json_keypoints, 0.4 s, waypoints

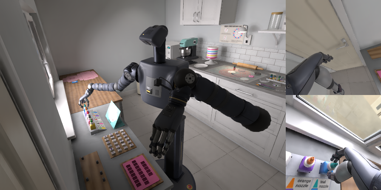R 208 -828 101, 0 0 -100, 78 -62 -1, 35, tips 15 22 124, 24 71 125, 6 72 125, -10 40 65, -22 40 58. L 465 324 474, 0 0 -100, -100 0 0, 96, tips 15 12 123, 21 -106 124, 4 -106 125, -13 -107 122, -28 -104 102. Base. Camera 809 578 860, -64 -63 -44, -67 74 -7
{"right": {"points": [208.4, -828.7, 220.7, 186.5, -811.2, 100.9, 229.2, -845.4, 100.6], "thumb": [15.1, 22.1, 124.1], "index": [23.8, 71.4, 125.1], "middle": [6.2, 72.1, 125.0], "ring": [-10.0, 40.4, 65.1], "little": [-21.8, 39.8, 58.0]}, "left": {"points": [465.2, 324.3, 594.3, 407.2, 324.2, 474.3, 523.2, 324.2, 474.3], "thumb": [15.1, 12.0, 123.1], "index": [21.1, -105.7, 124.2], "middle": [4.0, -106.2, 125.3], "ring": [-12.5, -106.9, 121.5], "little": [-28.1, -104.4, 102.2]}, "base": [0.0, 0.0, 0.000]}

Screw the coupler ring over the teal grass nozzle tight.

{"right": {"points": [208.8, -828.2, 220.8, 184.0, -817.5, 100.8, 233.8, -838.2, 100.8], "thumb": [15.4, 22.3, 124.2], "index": [23.8, 71.2, 125.1], "middle": [6.2, 72.2, 125.0], "ring": [-10.0, 40.5, 66.1], "little": [-20.8, 39.8, 59.0]}, "left": {"points": [465.8, 323.5, 594.0, 407.8, 323.6, 474.0, 523.8, 323.6, 474.0]}, "base": [-0.1, -0.1, 0.000]}
